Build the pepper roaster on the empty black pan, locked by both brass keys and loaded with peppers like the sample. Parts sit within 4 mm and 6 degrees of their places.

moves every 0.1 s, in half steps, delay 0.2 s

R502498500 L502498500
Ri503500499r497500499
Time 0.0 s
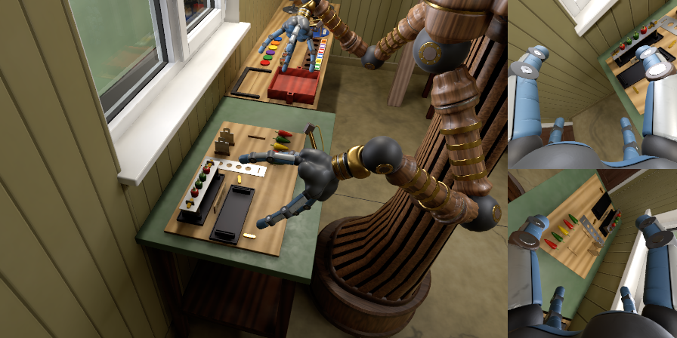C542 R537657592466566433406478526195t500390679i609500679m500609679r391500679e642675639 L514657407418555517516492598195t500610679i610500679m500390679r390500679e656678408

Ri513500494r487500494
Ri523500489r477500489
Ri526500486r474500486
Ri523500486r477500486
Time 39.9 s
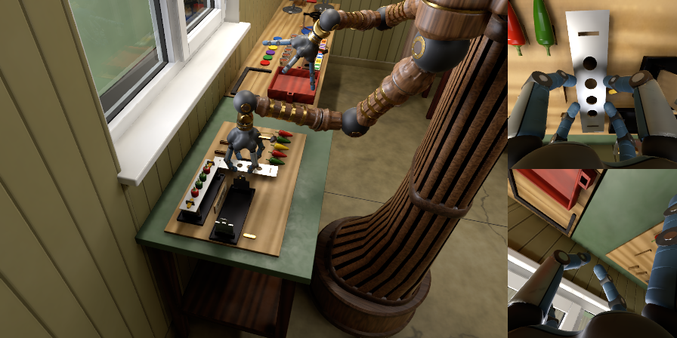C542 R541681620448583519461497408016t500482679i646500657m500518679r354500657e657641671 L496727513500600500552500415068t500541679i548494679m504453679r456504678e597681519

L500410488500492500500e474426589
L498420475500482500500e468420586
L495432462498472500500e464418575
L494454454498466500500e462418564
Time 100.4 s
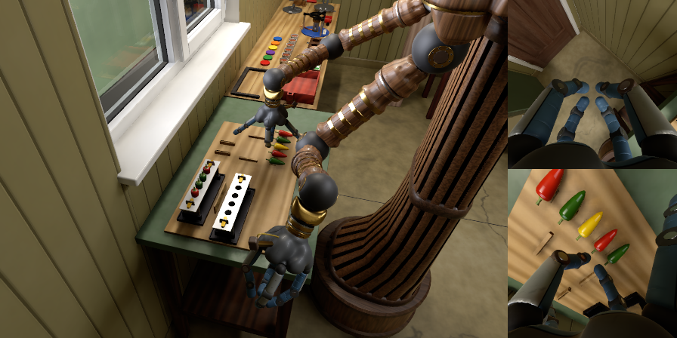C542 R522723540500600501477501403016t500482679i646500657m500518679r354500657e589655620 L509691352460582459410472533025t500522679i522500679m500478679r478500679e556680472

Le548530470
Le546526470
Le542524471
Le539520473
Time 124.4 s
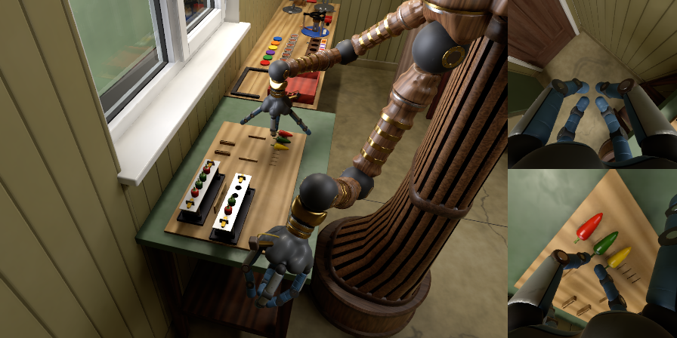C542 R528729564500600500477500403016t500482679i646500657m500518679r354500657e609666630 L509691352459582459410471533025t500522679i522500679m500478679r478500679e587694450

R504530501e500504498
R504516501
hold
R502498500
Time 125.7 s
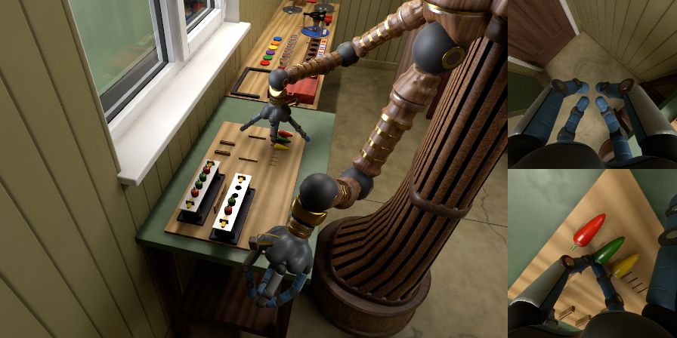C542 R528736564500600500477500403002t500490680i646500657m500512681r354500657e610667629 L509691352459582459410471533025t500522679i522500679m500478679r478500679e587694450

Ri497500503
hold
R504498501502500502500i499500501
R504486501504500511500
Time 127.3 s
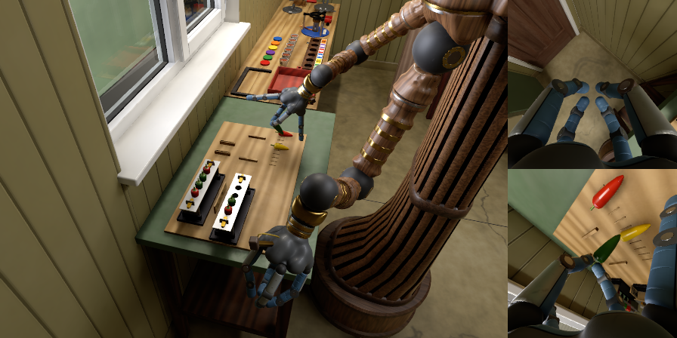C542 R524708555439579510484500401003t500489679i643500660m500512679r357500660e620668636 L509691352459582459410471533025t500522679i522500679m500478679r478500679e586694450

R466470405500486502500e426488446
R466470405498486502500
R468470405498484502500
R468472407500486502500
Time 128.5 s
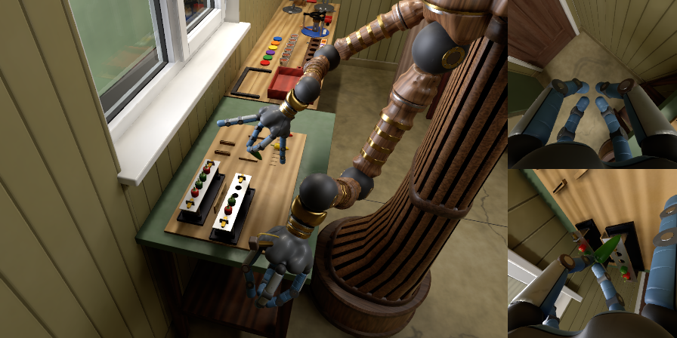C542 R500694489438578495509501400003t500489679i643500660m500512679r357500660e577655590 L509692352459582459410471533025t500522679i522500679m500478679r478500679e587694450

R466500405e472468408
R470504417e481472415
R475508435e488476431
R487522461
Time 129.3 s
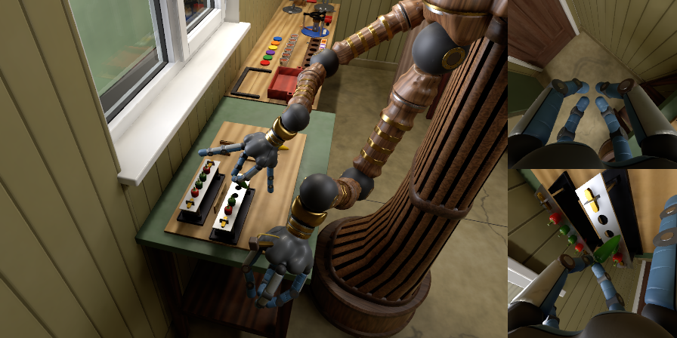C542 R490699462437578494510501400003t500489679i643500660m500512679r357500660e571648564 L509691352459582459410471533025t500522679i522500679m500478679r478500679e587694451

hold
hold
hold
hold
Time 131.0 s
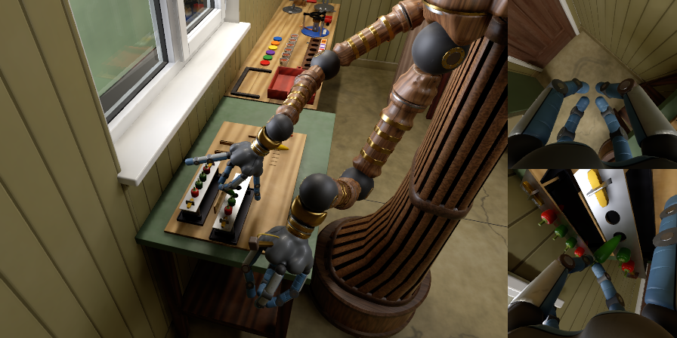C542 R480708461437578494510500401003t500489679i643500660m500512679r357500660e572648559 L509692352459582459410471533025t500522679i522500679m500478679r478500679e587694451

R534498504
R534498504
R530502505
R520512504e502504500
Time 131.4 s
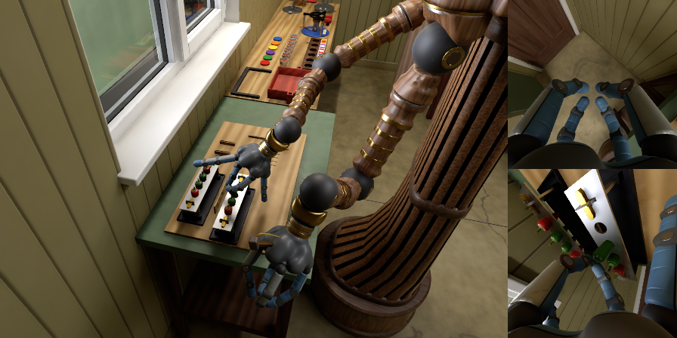C542 R487709462437577494510500401003t500489679i643500660m500512679r357500660e574651562 L509691352459582459410471533025t500522679i522500679m500478679r478500679e587694451

R510520502m500499499
R504514501t500501500m500499500
Rt500499500m500501500
Rt500498500
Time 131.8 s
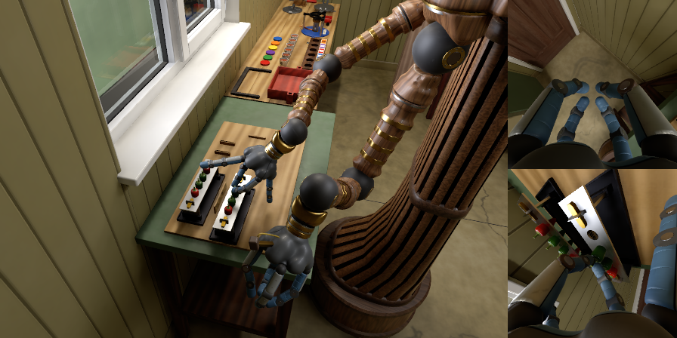C542 R490713462437578494510500400003t500489679i643500660m500512679r357500660e575652562 L509691352459582459410471533025t500522679i522500679m500478679r478500679e587694451

Rt500497500m500502500
Rt500497500m500503500
Rt500495500m500505500
Ri502500498m500503500r498500498
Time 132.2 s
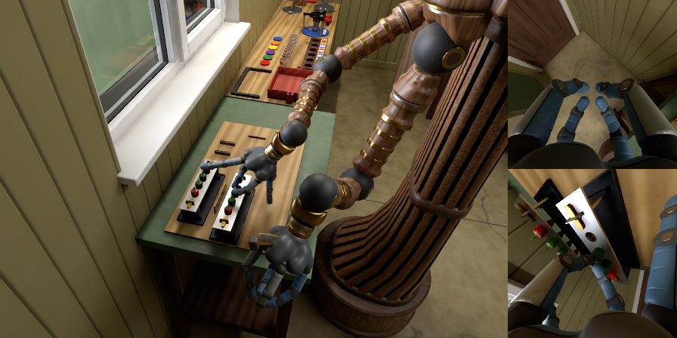C542 R490713462437578494510500401007t500487680i643500660m500513679r357500660e575652562 L509691352459582459410471533025t500522679i522500679m500478679r478500679e587694451

hold
Ri502500498r498500498
Ri503500497r497500497
Ri504500496r496500496
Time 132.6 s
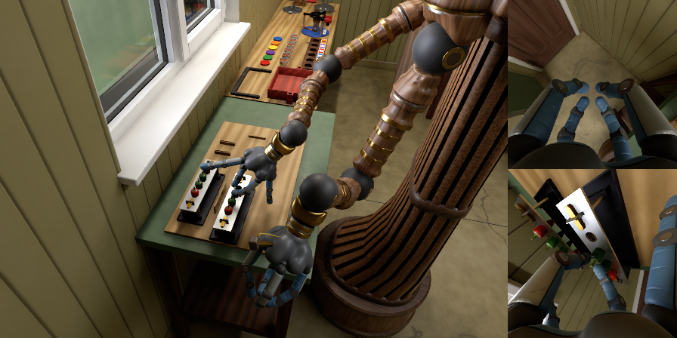C542 R490713462437578494510500401014t500483680i642500661m500517679r357500661e575652562 L509691352459582459410471533025t500522679i522500679m500478679r478500679e587694451

hold
Rt500501499i505500496r495500496
Rr497500497
R504494501t500499500m500501500r496500496
R512474502t500499500i501500499r499500499
R521452506
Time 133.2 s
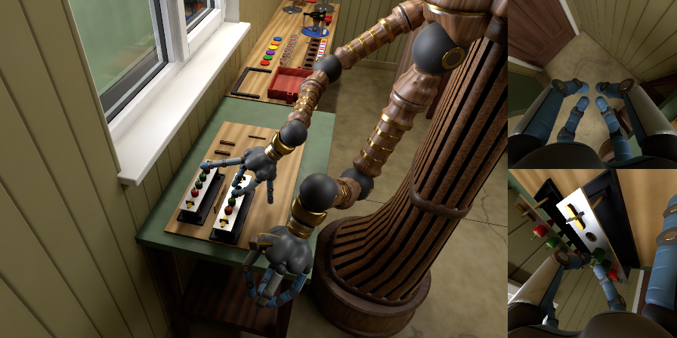C542 R490713462437578494510500401014t500483679i646500657m500517679r355500658e574652562 L509691352459582459410471533025t500522679i522500679m500478679r478500679e587694451

R533438520500502498500
R540436538499504494500
R539460566500506488500e498502555
R534492592501508484500e508512569
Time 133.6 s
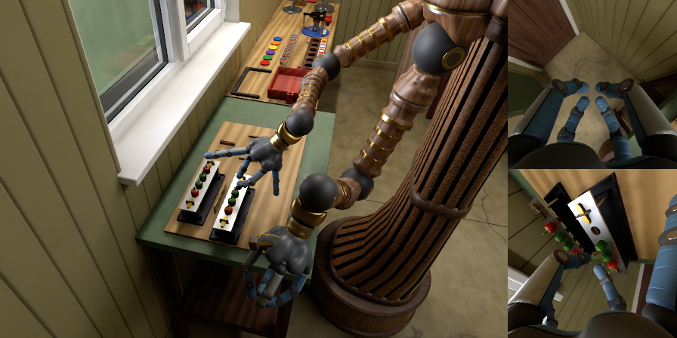C542 R496700466438579494509499400015t500482679i646500657m500518679r354500657e574652569 L509692352459582459410471533025t500522679i522500679m500478679r478500679e587694451

R530508603499508482500
R530512605499508482500
R532514603499508482500
R533514601499510482500
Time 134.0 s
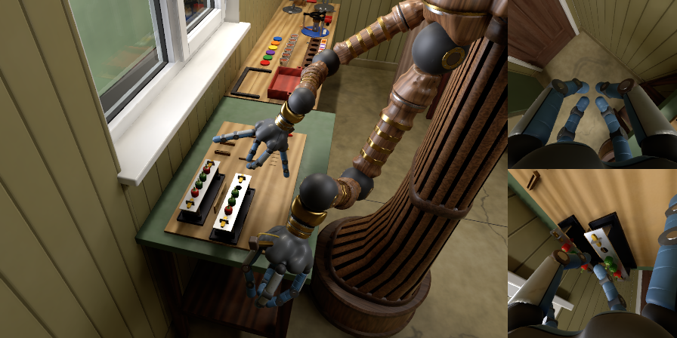C542 R503701487448585496504498400015t500482679i646500657m500518679r354500657e578657585 L509691352459582459410471533025t500522679i522500679m500478679r478500679e587694450

R532514603502510480500e529516562
R532514603502510480500e529512562
R530512605500510480500
R532514603500508480500
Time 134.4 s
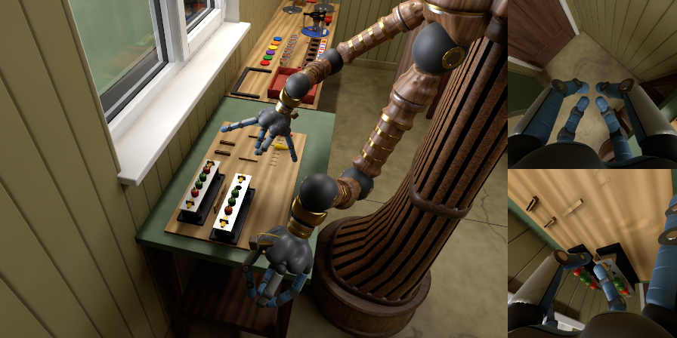C542 R510704509460592498497497400015t500482679i646500657m500518679r354500657e586662600 L509691352459582459410471533025t500522679i522500679m500478679r478500679e587694450

R532514603501508482500
R532514605501510482500
R532514603500510480500e539508552
R532514603500508480500
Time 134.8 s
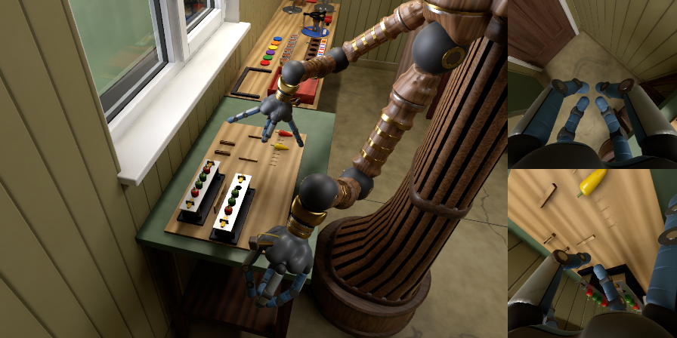C542 R517707532472596500490497401015t500482679i646500657m500518679r354500657e596667613 L509691352459582459410471533025t500522679i522500679m500478679r478500679e587694450

R532514603500508480500
R532514605500510480500e536500547
R530514605501510482500e524474567
R530516603501508482500e513450584
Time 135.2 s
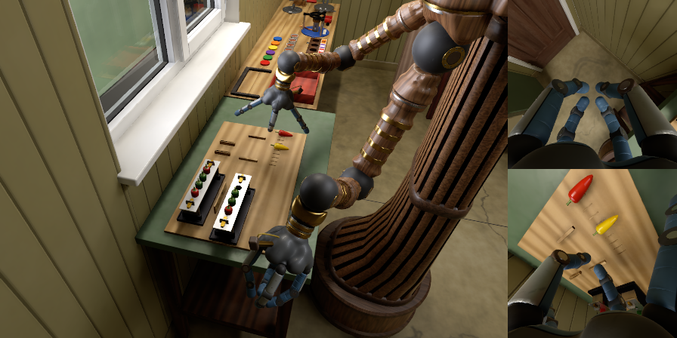C542 R524710554486599500483497401015t500482679i646500657m500518679r354500657e606668624 L509691352459582459410471533025t500522679i522500679m500478679r478500679e587694450

R530528595499508482500e520464567
R525540578499508484500e528492536
R514548545e523506510
R507548516
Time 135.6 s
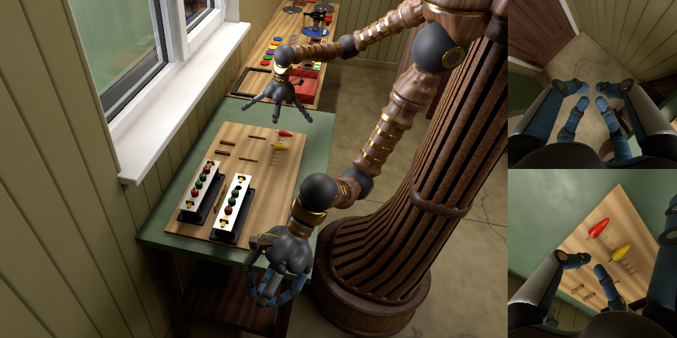C542 R530716574498600500477499403015t500482679i646500657m500518679r354500657e612662638 L509691352459582459410471533025t500522679i522500679m500478679r478500679e587694450

R504528503
R502508498
R502500500
hold
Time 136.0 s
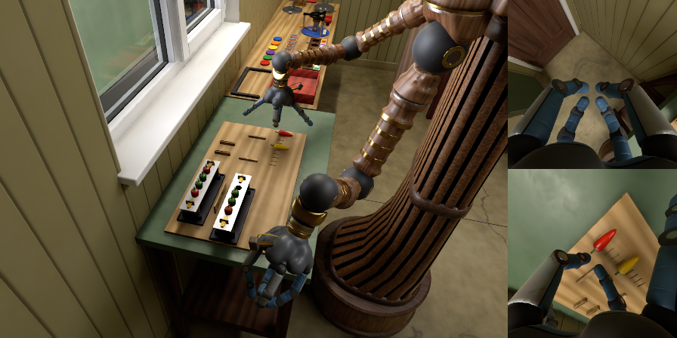C542 R531723576500600500477500403015t500482679i646500657m500518679r354500657e614664637 L509692352459582459410471533025t500522679i522500679m500478679r478500679e587694450

R504500503
R504514503
R506532503
R506540503
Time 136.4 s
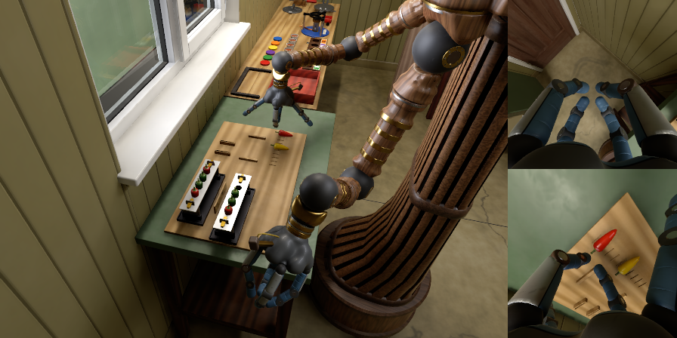C542 R531725576500600500477500403015t500482679i646500657m500518679r354500657e615664637 L509691352459582459410471533025t500522679i522500679m500478679r478500679e587694450

R504538503500502500500
R502536500
R502530500500500500500
R504516501
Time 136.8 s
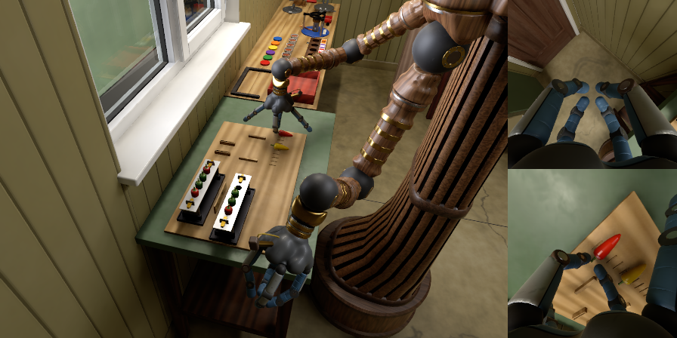C542 R531734576500600500476500403015t500482679i646500657m500518679r354500657e617667635 L509691352459582459410471533025t500522679i522500679m500478679r478500679e587694450

hold
hold
R502498502t500503500m500496500
Rt500505500m500494500
Rt500505500
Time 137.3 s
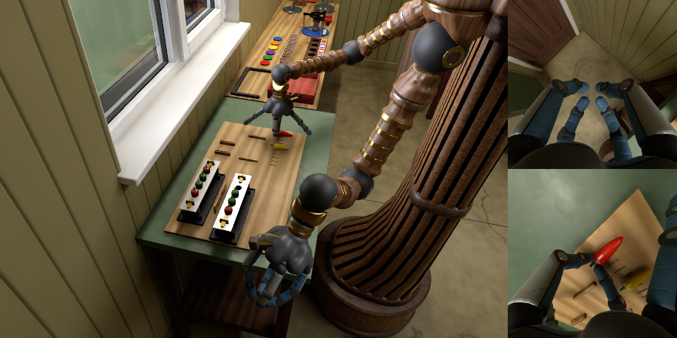C542 R531736576500600500476500403015t500482679i646500657m500518679r354500657e617668635 L509691352459582459410471533025t500522679i522500679m500478679r478500679e587694450

Rt500505500m500493499
Rt500505500m500494499
Rt500505500m500496500
Rt500501499i498500501m500498498r501500501
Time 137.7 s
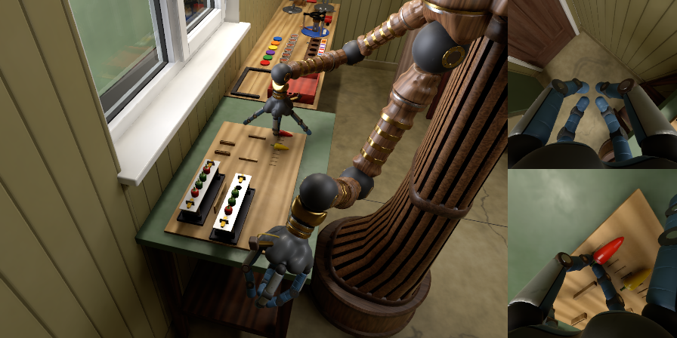C542 R531736576500600500476500403004t500488679i646500657m500512680r354500657e617668635 L509691352459582459410471533025t500522679i522500679m500478679r478500679e587694450

Ri497500503r503500502
Ri497500503r503500503
Rr503500502
hold
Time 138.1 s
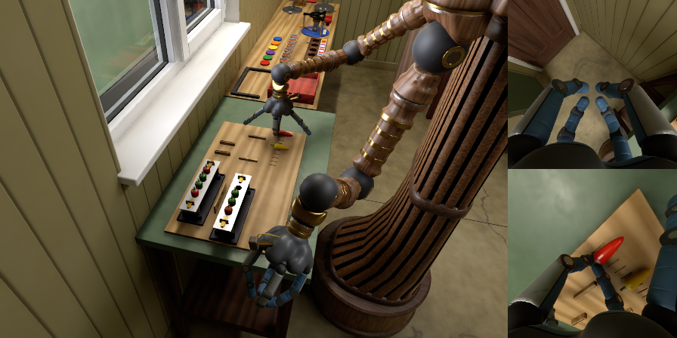C542 R531736576500600500476500403003t500488679i645500659m500511679r356500659e617668635 L509691352459582459410471533025t500522679i522500679m500478679r478500679e587694450

R504496501500500502500
R504486501502500511500
R504474501504500521500
R506462499507500530500
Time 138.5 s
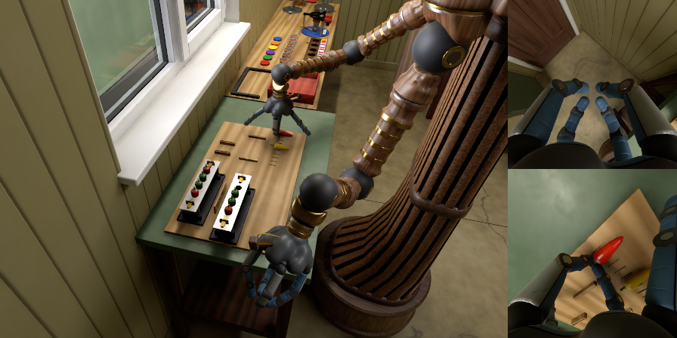C542 R531735576499600500476500403003t500488679i643500661m500511679r358500661e619668636 L509692352459582459410471533025t500522679i522500679m500478679r478500679e587694450

R508456501510500534500
R508456499510500536500e538500523
R506456499508500536500
R504454499508500536500
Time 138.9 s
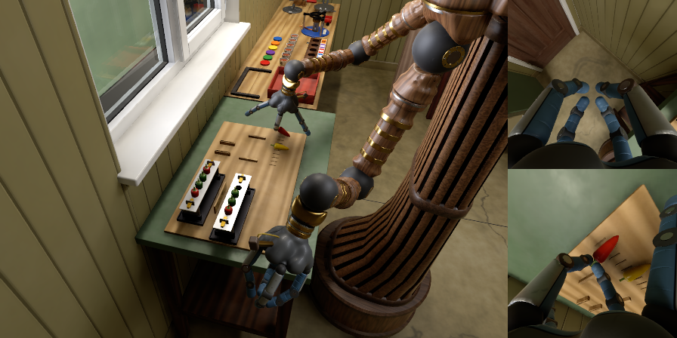C542 R531727576475597506476500403003t500488679i643500661m500511679r358500660e628669640 L509691352459582459410471533025t500522679i522500679m500478679r478500679e587694450

R503452494510498536500
R498444475508492534500
R488438453505488529500
R478446431504486521500
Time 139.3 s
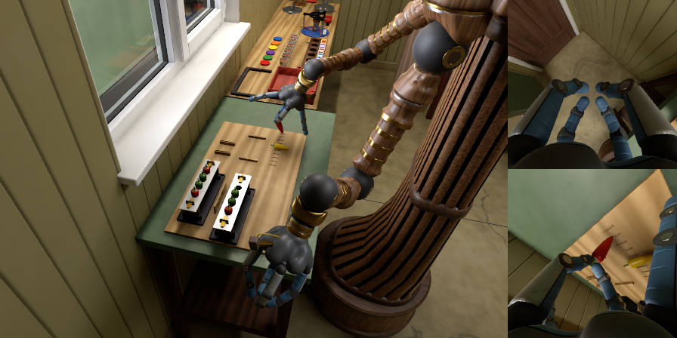C542 R530716575450586512478500403003t500488679i643500661m500511679r358500660e635669644 L509691352459582459410471533025t500522679i522500679m500478679r478500679e587694450

R471458411502484511500
R466466405501484504500
R465470402500486502500
R467470403500486502500
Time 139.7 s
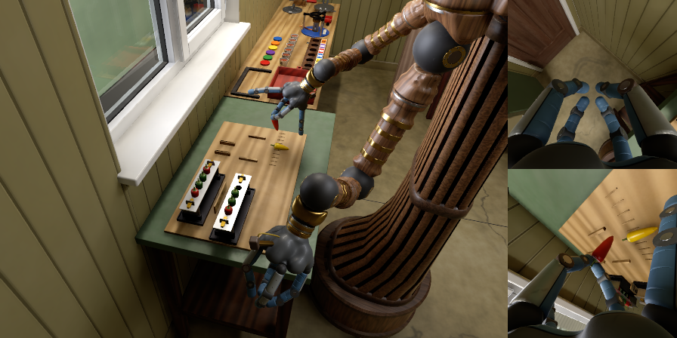C542 R524705558438578507489500401003t500488679i643500661m500511679r358500660e622669637 L509691352459582459410471533025t500522679i522500679m500478679r478500679e587694450

R469470403500486502500
R466472405498486502500
R466476405498486502500
R465478402500488502500
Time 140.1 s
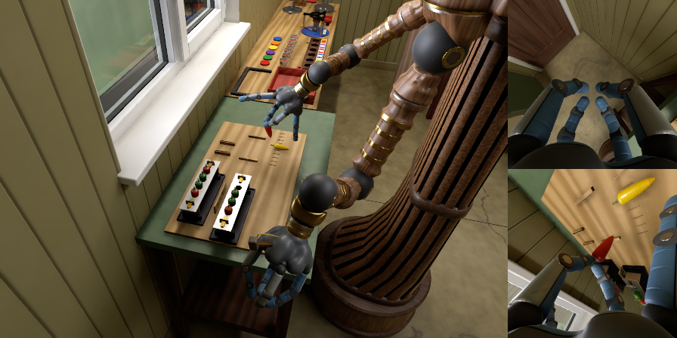C542 R516699536438578501499501400003t500488679i643500661m500511679r358500660e605668623 L509691352459582459410471533025t500522679i522500679m500478679r478500679e587694450

R465482402500490502500e429474432
R467486401498492502500e433472431
R465488402498494502500
R465492400
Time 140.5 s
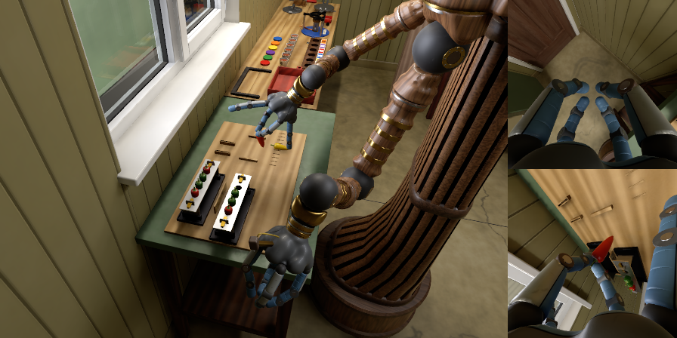C542 R508695514438578496507501400003t500488679i643500661m500511679r358500660e590663607 L509692352459582459410471533025t500522679i522500679m500478679r478500679e587694450

R465496400
R465498400500498502500
R464500404e460466416
R471504415e469468423
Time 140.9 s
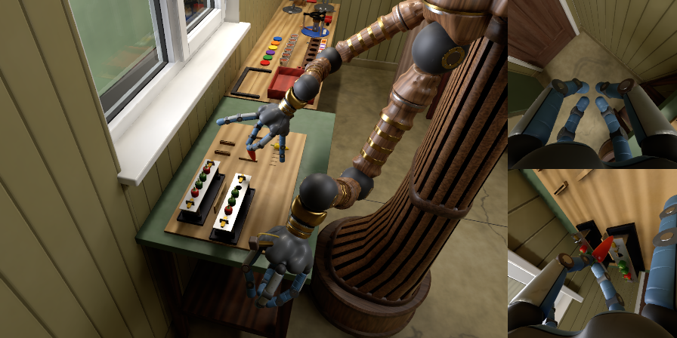C542 R499694491438579495509501400003t500488679i643500661m500511679r358500660e578657587 L509691352459582459410471533025t500522679i522500679m500478679r478500679e587694450

R476508431e479476435
R487522461
R494530487
R500522502
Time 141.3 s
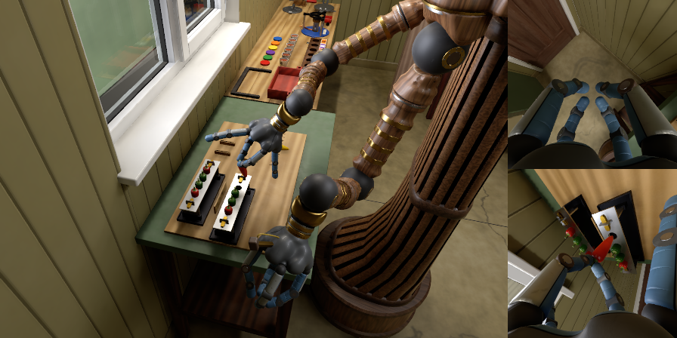C542 R493695472438578495510501400003t500488679i643500661m500511679r358500660e573652573 L509692352459582459410471533025t500522679i522500679m500478679r478500679e587694451

Ri501500499m500499500r501500501
hold
hold
R489504496i501500499
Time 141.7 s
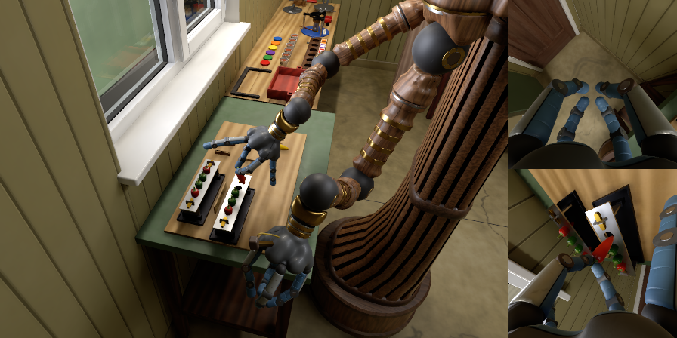C542 R492699472438578494510501400003t500488679i643500661m500511679r358500661e574653573 L509691352459582459410471533025t500522679i522500679m500478679r478500679e587694451

R475512493
R471514493
R479516494
R494522499
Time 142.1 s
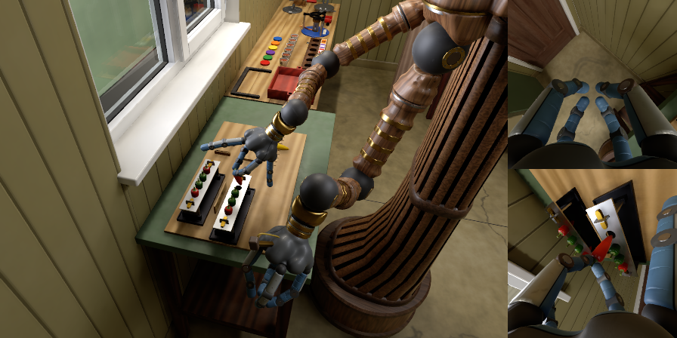C542 R488702471438578495510501400003t500488679i641500662m500511679r359500661e573652570 L509691352459582459410471533025t500522679i522500679m500478679r478500679e587694451

R510526502
R520522504
R523516506
R525514507
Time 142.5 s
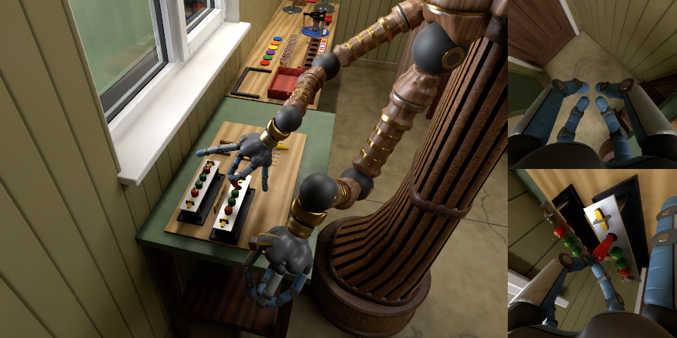C542 R487707470438578494510500400003t500488679i641500662m500511679r359500661e575654569 L509691352459582459410471533025t500522679i522500679m500478679r478500679e587694451

R525514507
R516518503
R508520501i502500498
R504514501t500501500i501500499m500499500
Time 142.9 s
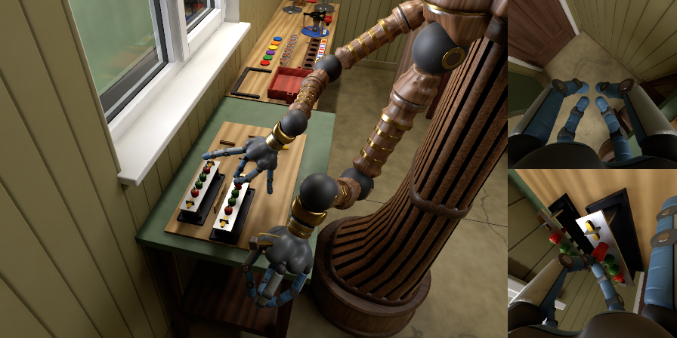C542 R492711471438578494510500400003t500488679i641500662m500511679r359500661e578657571 L509691352459582459410471533025t500522679i522500679m500478679r478500679e587694451

Rt500499500i501500500m500501500
Rt500498500i501500499
Rt500497500m500502500
Rt500497500m500503500
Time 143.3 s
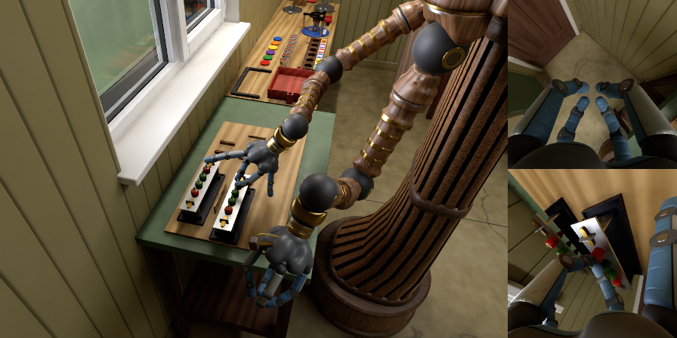C542 R492713471438578494510500400004t500488679i640500663m500512680r359500661e578658571 L509691352459582459410471533025t500522679i522500679m500478679r478500679e587694451

Rt500496500i500500501m500505500
Ri502500499r499500499
Ri503500497r497500498
Ri504500496m500501500r496500497
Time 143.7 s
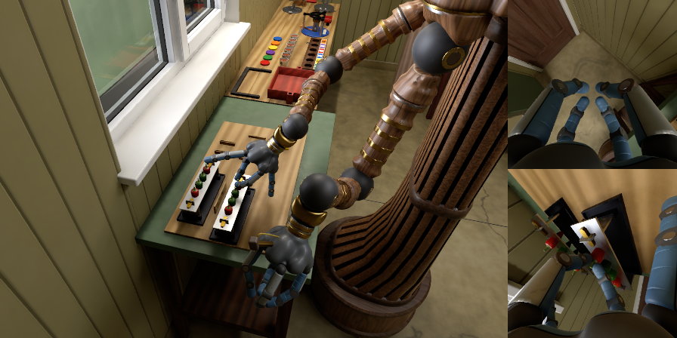C542 R492713471438578494510500400012t500484679i641500662m500515679r359500661e578658571 L509691352459582459410471533025t500522679i522500679m500478679r478500679e587694451

Ri504500496
Ri503500497
Rr499500499
Ri501500499
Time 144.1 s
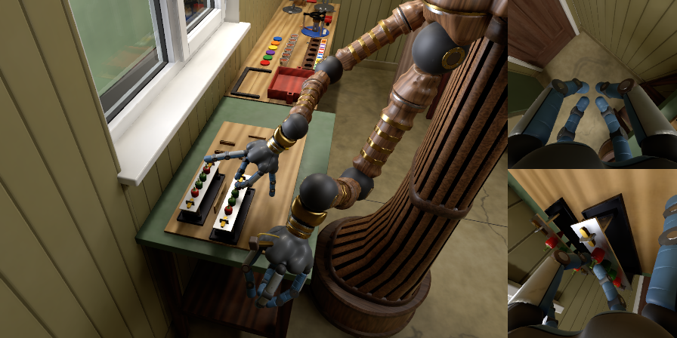C542 R492713471438578494510500400015t500483679i644500659m500517679r355500659e578658571 L509691352459582459410471533025t500522679i522500679m500478679r478500679e587694451

hold
R504494501m500501500
R512476502e493490505
R522456504e492488511
R531440508498500500500e493492517
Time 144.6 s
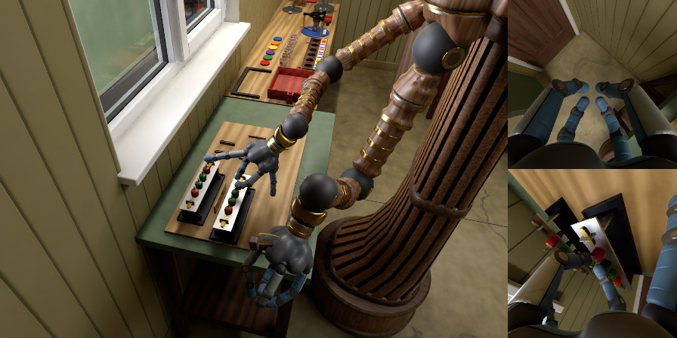C542 R493711471438578494510500400015t500483679i645500658m500518679r354500658e577657572 L509691352459582459410471533025t500522679i522500679m500478679r478500679e587694451

R542432514496498499500t500498500m500502500e497496526
R559440525493496495500t500492500m500507500
R573454536487496492500t500487500m500513500
R581468545483496491500t500483500m500517500
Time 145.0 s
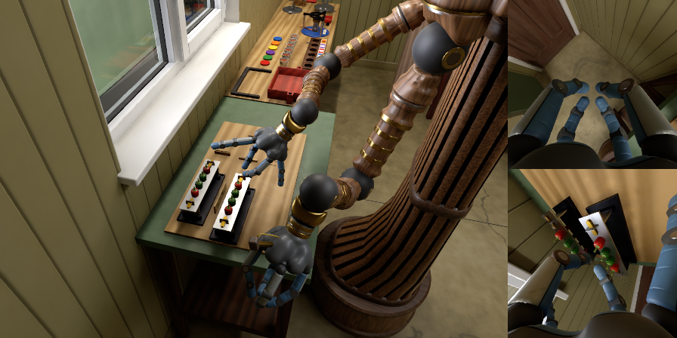C542 R502698474439579490512497401019t500481679i645500658m500519679r354500658e578657579 L509691352459582459410471533025t500522679i522500679m500478679r478500679e587694451

R585474548483494491500t500484500m500517500
R585478548484494489500e549538566
R581478545484494489500
R569482537486494489500
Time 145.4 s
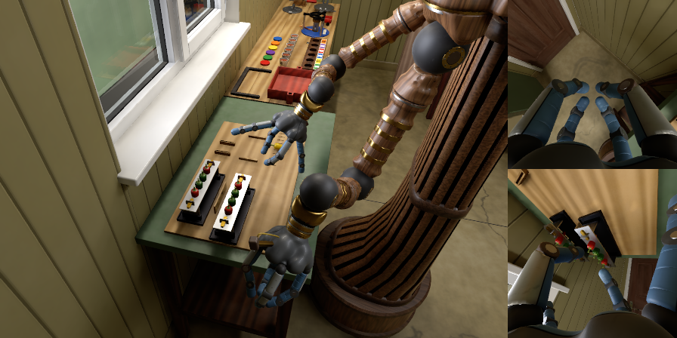C542 R520692483445580477515483403056t500462679i645500658m500537679r354500658e589667594 L509691352459582459410471533025t500522679i522500679m500478679r478500679e587694450

R554488528489496492500
R530494516495498495500
R511498506
hold
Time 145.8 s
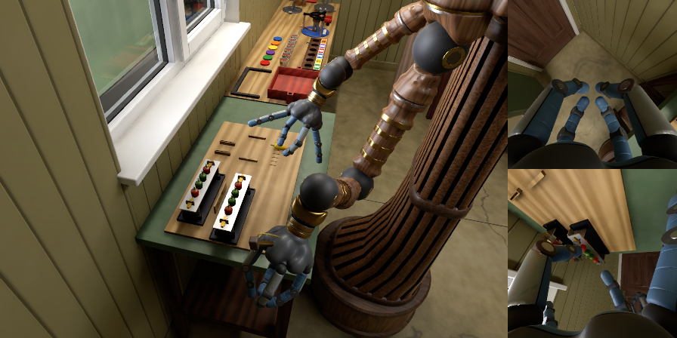C542 R532689489450581469517474405060t500460679i645500658m500540679r354500658e598672602 L509691352459582459410471533025t500522679i522500679m500478679r478500679e587694450

hold
hold
hold
hold
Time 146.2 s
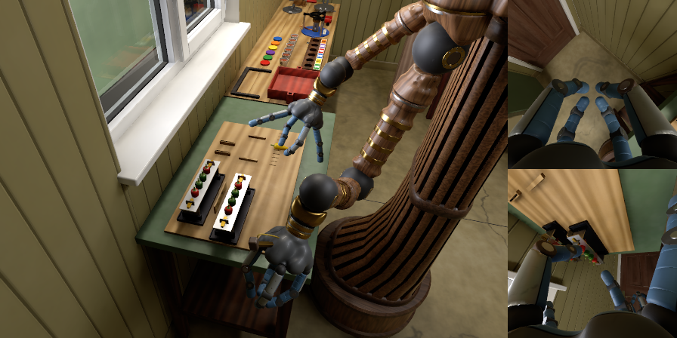C542 R532689489450581469517474405060t500460679i645500658m500540679r354500658e598672602 L509692352459582459410471533025t500522679i522500679m500478679r478500679e587694450

hold
hold
hold
hold
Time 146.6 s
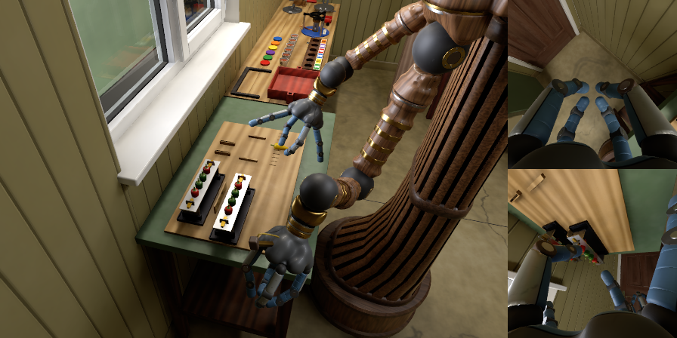C542 R532689489450581469517474405060t500460679i645500658m500540679r354500658e598672602 L509691352459582459410471533025t500522679i522500679m500478679r478500679e587694450

hold
hold
hold
hold
